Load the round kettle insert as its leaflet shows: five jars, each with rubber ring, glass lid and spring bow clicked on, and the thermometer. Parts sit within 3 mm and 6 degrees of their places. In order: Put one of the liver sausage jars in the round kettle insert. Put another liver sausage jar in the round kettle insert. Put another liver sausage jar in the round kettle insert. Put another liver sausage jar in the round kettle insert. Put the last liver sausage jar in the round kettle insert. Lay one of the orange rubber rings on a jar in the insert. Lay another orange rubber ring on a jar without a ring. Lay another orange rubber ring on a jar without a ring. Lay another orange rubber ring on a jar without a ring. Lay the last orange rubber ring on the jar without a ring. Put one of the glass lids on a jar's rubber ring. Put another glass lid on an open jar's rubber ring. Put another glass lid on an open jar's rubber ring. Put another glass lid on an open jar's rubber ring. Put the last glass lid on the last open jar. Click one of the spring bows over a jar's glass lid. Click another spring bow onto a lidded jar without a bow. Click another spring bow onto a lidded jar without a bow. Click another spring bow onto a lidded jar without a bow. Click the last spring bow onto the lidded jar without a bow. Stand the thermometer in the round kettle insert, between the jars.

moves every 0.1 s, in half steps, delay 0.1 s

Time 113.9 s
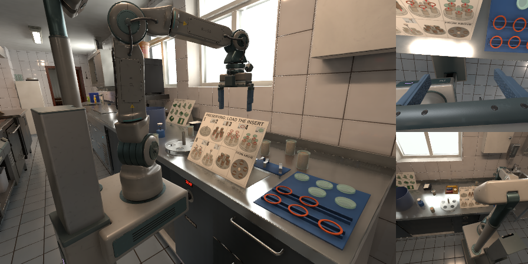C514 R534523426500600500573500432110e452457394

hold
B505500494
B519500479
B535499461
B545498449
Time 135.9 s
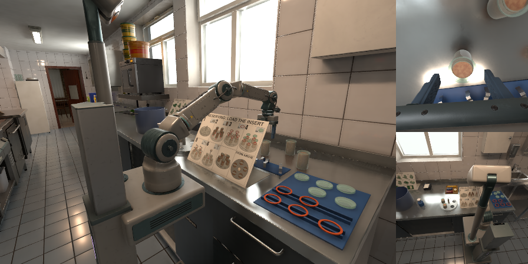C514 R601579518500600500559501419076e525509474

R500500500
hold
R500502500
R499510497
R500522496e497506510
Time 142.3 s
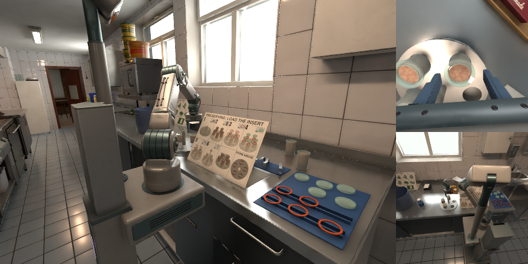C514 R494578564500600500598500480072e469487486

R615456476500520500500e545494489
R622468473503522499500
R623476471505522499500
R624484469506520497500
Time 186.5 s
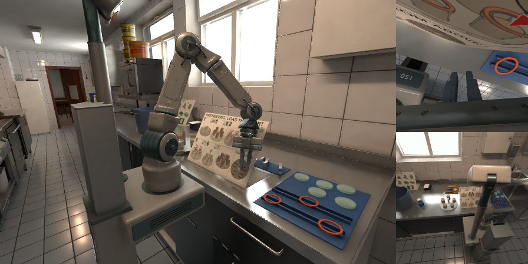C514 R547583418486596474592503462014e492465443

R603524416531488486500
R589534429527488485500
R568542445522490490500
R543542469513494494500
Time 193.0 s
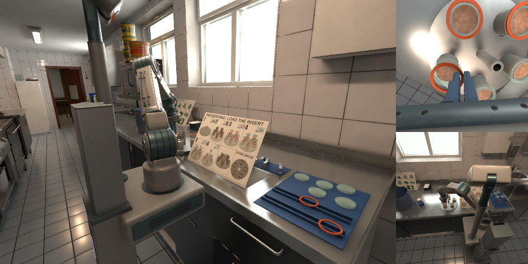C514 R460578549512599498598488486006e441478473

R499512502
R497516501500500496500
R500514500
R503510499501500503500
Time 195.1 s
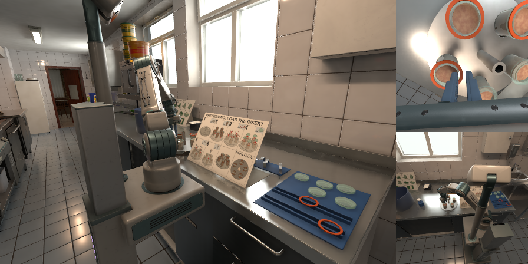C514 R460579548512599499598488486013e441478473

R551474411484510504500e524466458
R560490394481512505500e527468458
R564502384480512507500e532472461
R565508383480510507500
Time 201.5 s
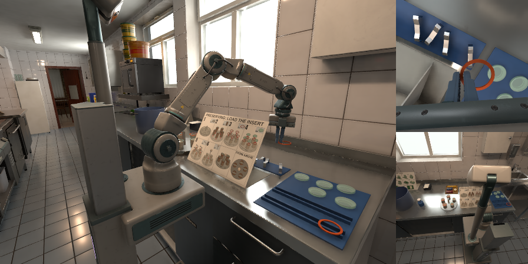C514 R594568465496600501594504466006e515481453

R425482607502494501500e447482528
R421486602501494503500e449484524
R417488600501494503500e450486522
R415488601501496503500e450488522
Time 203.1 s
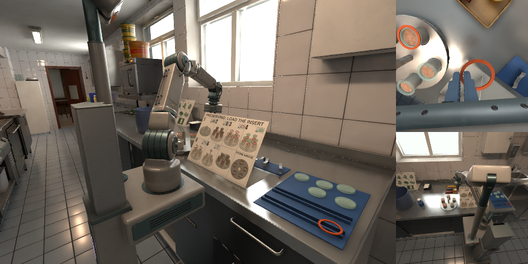C514 R518563543491600502598509483006e477476473

R376528508501504503500
R381538487501508503500
R404548475501510503500
R433552473501508503500
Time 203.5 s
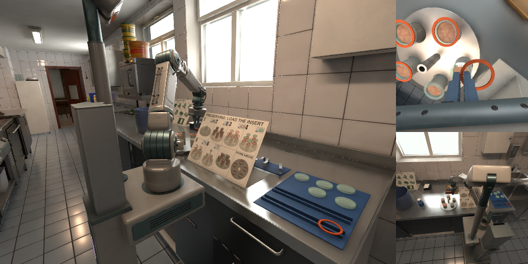C514 R493569544489599502597511480006e467474471

R464546482
R484534491499502502500
R495516497
hold
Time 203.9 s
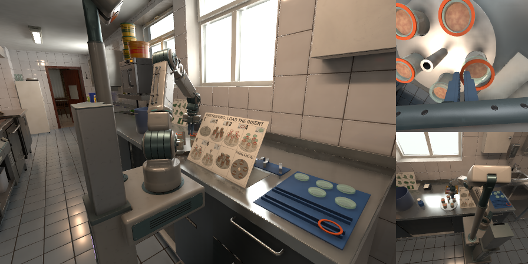C514 R486578541488599503596512476006e464473470

R501500498
hold
hold
R500506500502500504500
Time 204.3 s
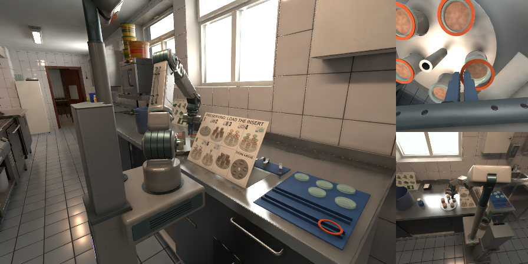C514 R486578541488599503596512476006e464473470

R499512497505500507500
R501516498503500506500e504504505
R500514500
R497512501498500499500
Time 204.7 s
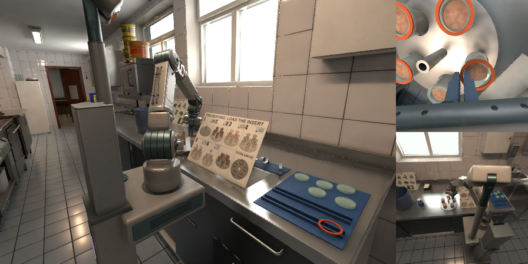C514 R487581541484599505596516477006e465473470

R497508501499500495500
hold
hold
hold
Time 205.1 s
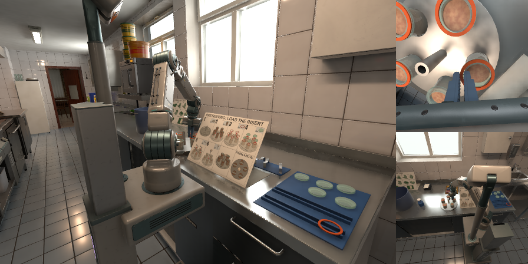C514 R486582541487599504596514477006e464474472

R500500500500500500510
R500500500500500500507
R501498498
R499484497
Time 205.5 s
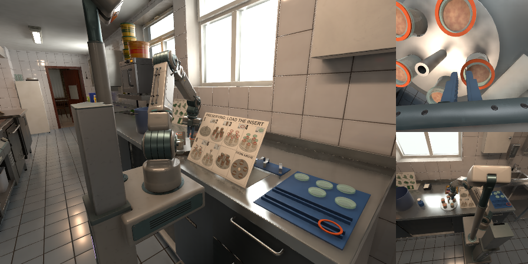C514 R486582541487599504596514477013e464474472

R497468494
R485448470493502501500
R474438441485504503500
R471448405477506503503
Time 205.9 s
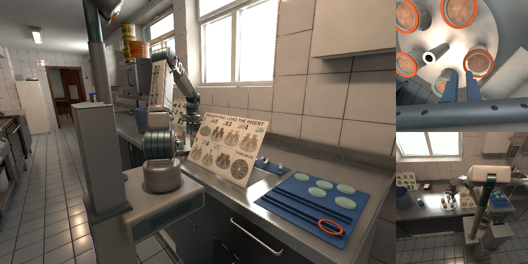C514 R484574537486599501596513475013e463472468

R480468378470508504500
R506488365468508504500
R530500367469508505500
R550510372471508506500e515488474
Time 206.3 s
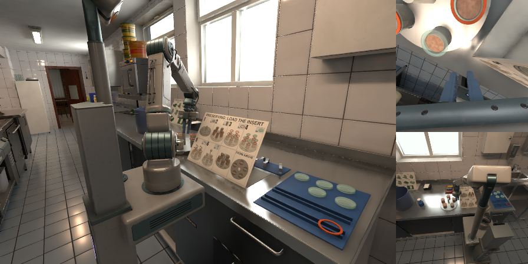C514 R482569512483597483594511468016e463465455

R561514376474508506500e516494484
R566516381476508505500
R569516383478506506500
R573518385481506505500
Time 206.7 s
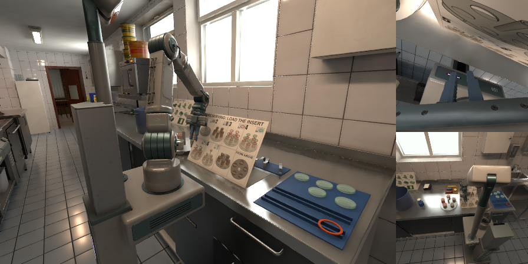C514 R494571487477592468592509461016e466463450

R573518385485504503500
R573516385487504502500
R573514385490504501500
R575516389e528504500
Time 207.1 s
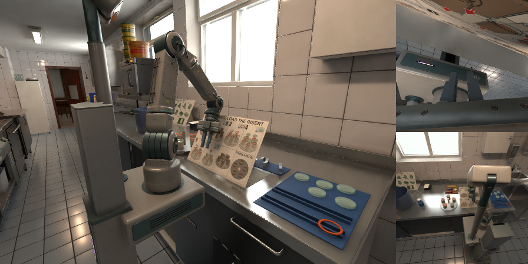C514 R508575464473588460590508457016e472462448

R578514392497500498500
R581512394499500497500
R584512394503498495500
R586512395506498494500
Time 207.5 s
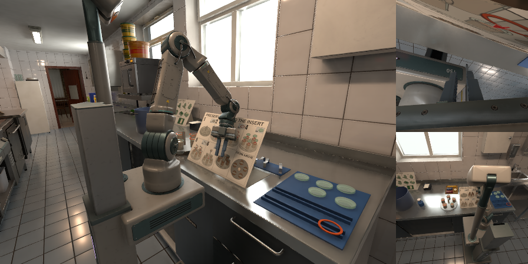C514 R524577441473587459589507456016e479463447

R586512397508496493500
R590510402511496493500
R592510403514496492500
R592510403515494490500
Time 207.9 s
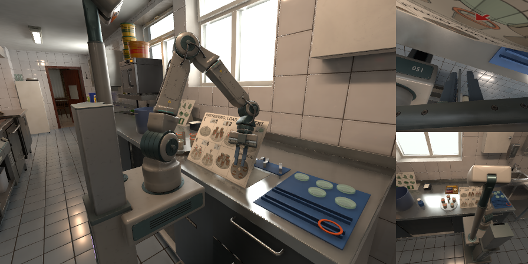C514 R541580421478591465591506458016e489465445

R595510402516494488500e566518478
R594512404516494488500
R594512404516494488500
R594512404518494489500
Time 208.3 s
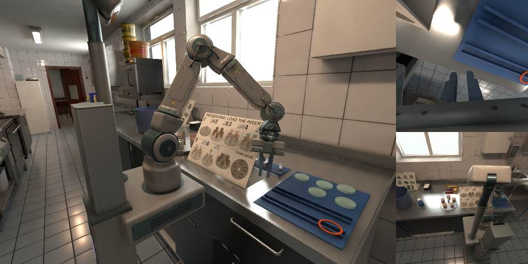C514 R560582401485596475593504462016e503468440

R596512405518494489500
R596514405518492489500
R595514407518492489500
R593518406519494490500e571552423
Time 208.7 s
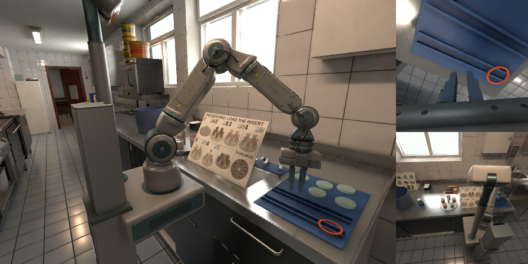C514 R579584381492599486594503467016e518475427

R590522411518494489500
R578534425515494490500
R561540441512496491500
R537538463507498495500
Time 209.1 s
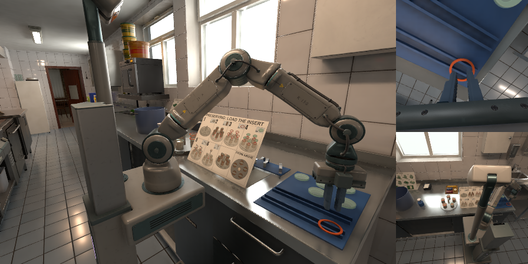C514 R595590364498600497596501471016e532486412

R518530485
R505518499501500498500
hold
hold
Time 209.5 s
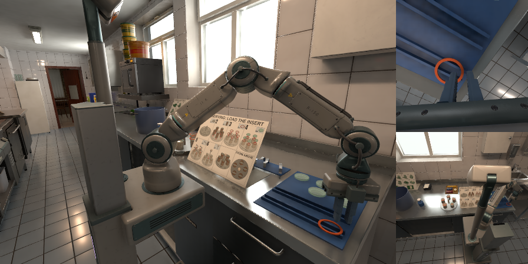C514 R599595361500600500596500471016e537492406

hold
R500512500
R501526498
R501532498
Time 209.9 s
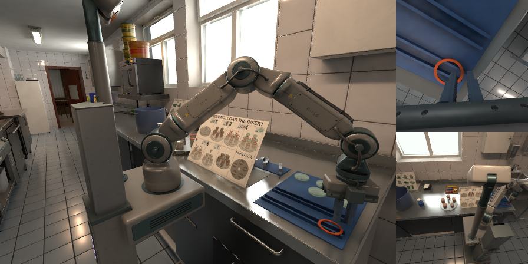C514 R599596361500600500596500471016e537493406

R500526500
R497518501
R500510500501500498495
R500504500
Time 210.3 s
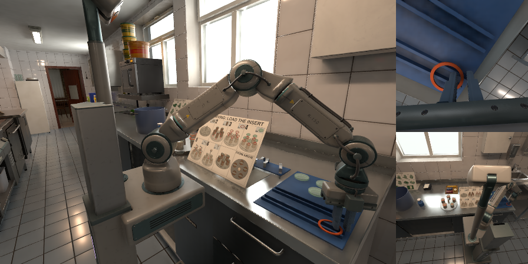C514 R599601361500600500596500471016e539495405

R500502500500500500496
R500502500500500500497
R500502500500500500497
hold
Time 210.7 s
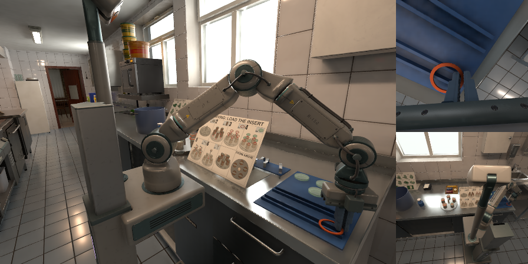C514 R599601361501600500596499472006e539495405

R499498502
R499486502500500500497
R500470509500502500500
R504450537500506500500
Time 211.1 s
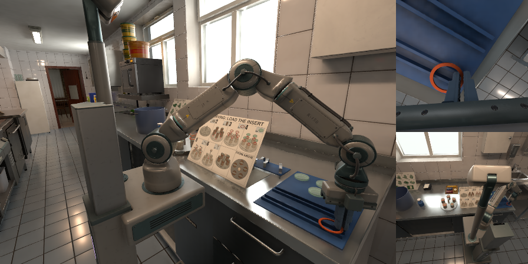C514 R599600361501600500596499471006e538494405

R508438571500510500505
R509436602498512499500e472462569
R510444616498514499500e470466577
R509452625498516499500e471472575
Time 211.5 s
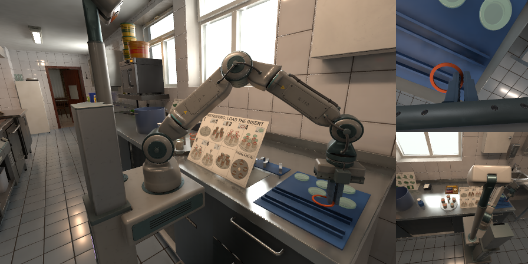C514 R601588377502600500593498464006e533488414

R509456625500518500500e470476568
R508458627500518500500e471480567
R508460627501516498500e471484564
R505462629498516499500e470488561
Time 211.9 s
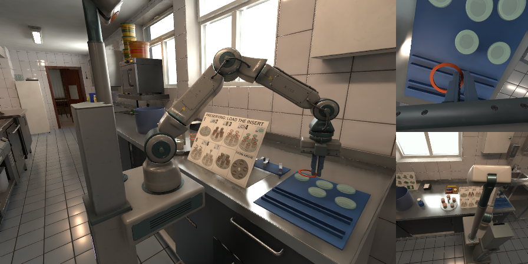C514 R603578403502600499588498453006e527482429

R500462629498516499500e467490557
R494462628498514499500e467490555
R488464627501512498500e466490552
R478466628501510498500
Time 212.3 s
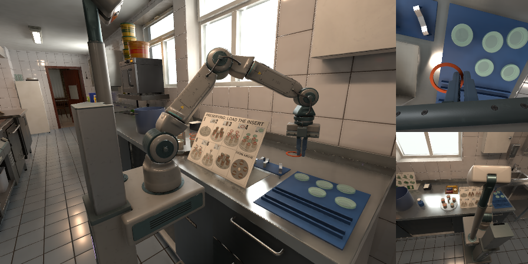C514 R603571430503600497583496444006e520480441

R467470626500508500500
R457474623498506499500
R451476622
R443476617500502500500
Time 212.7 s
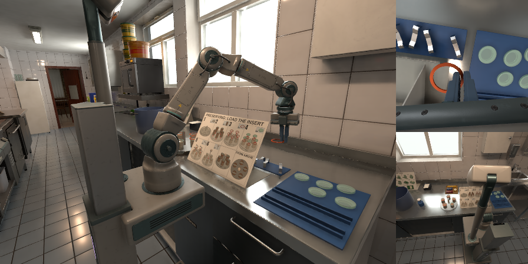C514 R596565456504600497579495439006e511477450

R436480616500502500500
R431482613498500499500e446490534
R428484611e448492535
R426484610e448494530
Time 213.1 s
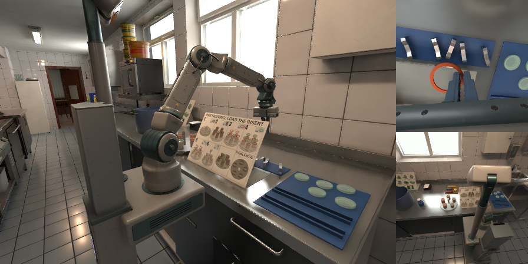C514 R583560480505600496579494439006e501475457

R422486608500498500500
R419486606498496499500
R417486605
R415488601500496500500
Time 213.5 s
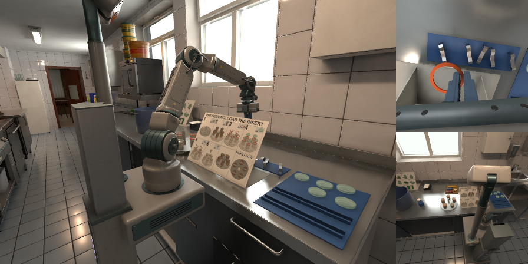C514 R567557503506600495580493440006e491474463

R412490597500494500500
R407492594501492498500
R402494591499492497500e451506525
R397494584498490499500e449506524
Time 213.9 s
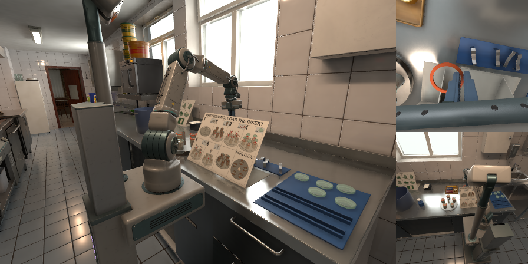C514 R548555523507600496582492444006e482474468

R390496576500488500500
R385500564500486500500
R379504551498484499500
R373512533498484499500
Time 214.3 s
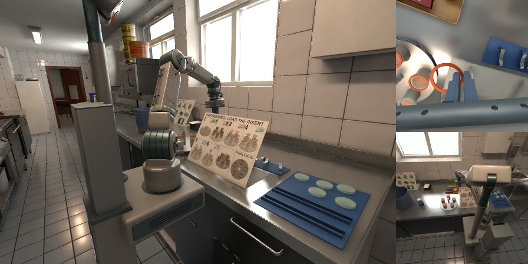C514 R525555538508600495587491451006e472474471

R371520516501482498500
R373530492501482498500
R380540473499482497500
R386550458498482499500e455480463
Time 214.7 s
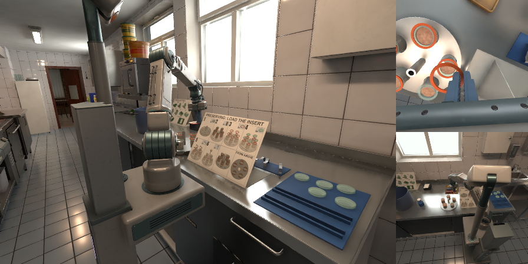C514 R499560540510599496592489463006e461471467

R398556449498484499500
R418560451500488500500
R440560459500492500500
R466550474500496500500
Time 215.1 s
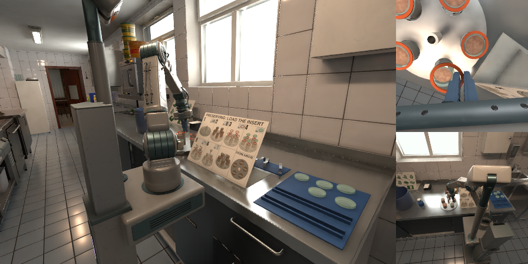C514 R479572531512599497595488472006e454468460

R485536487
R496518495
hold
hold
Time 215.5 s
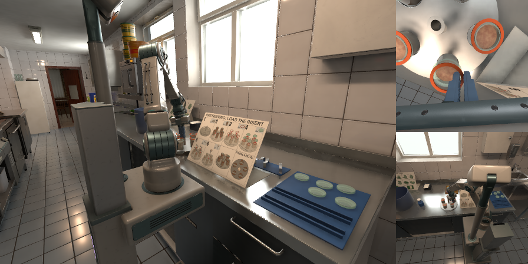C514 R476578529512599497596488473006e452468461

R500506500498500496500
R497512501497498494500
R496516502499498495500
R499514502
R503510499501500503500
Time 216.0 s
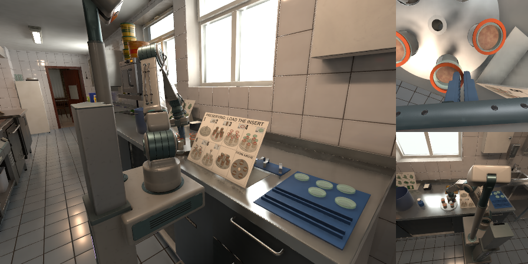C514 R475580529515599496595485474006e450469462

R503506499501500505500
hold
hold
R501500498
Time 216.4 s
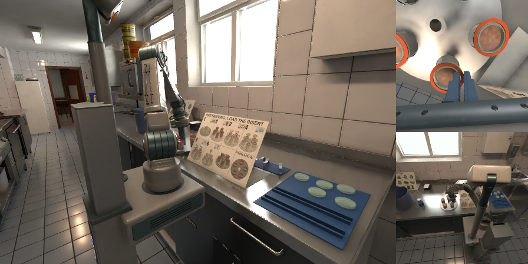C514 R476582529513599497596487474006e451469463

hold
hold
hold
R500500500500500500510
R500500500500500500507
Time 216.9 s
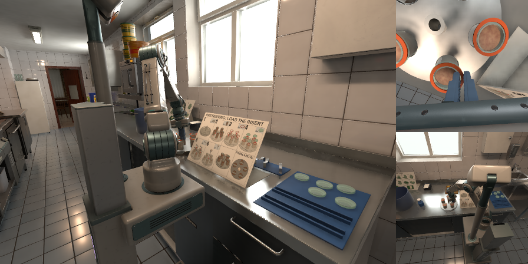C514 R476582529513599497596487474006e451469463

hold
hold
R500492500
R501478498
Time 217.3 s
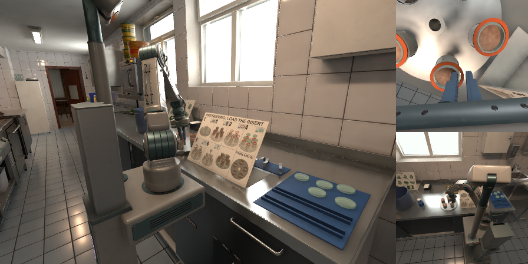C514 R476582529513599497596487474013e451469463

R508454493497506501500
R523428481494512503500
R539408467487518506540
R557404452483526509540
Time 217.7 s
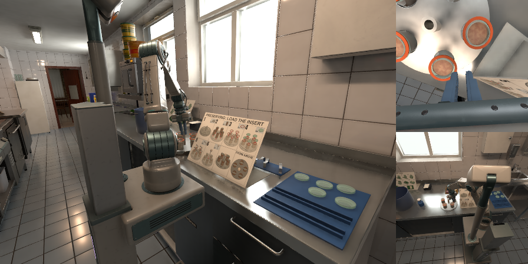C514 R478571526511599493594488469013e453467458

R572408447481530510540
R580414444481530512523
R587420444482528511500e526496487
R592426444485526510500e525498493
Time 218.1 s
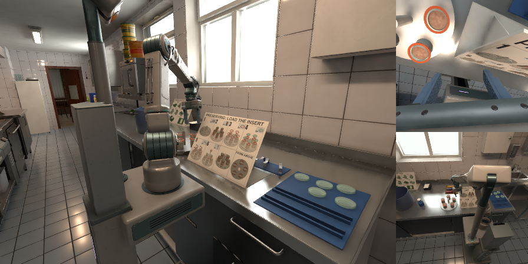C514 R493552515500598480587490452072e460463451

R595432446488524509500
R602440446492522509500
R607448446494522506500
R607454446498520503500
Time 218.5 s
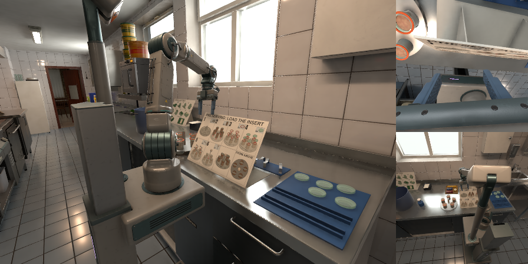C514 R513538504490596474579492439072e466463450

R610464445500520500500
R613474443503518499500
R614484441504518498500
R614494441505518496500e544516520
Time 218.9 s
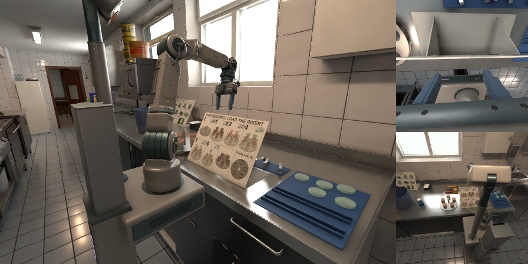C514 R536531492485596477569493428072e474464452

R612506437505518496500
R610518436506516494500
R608532435507516492500
R605542433507516492500
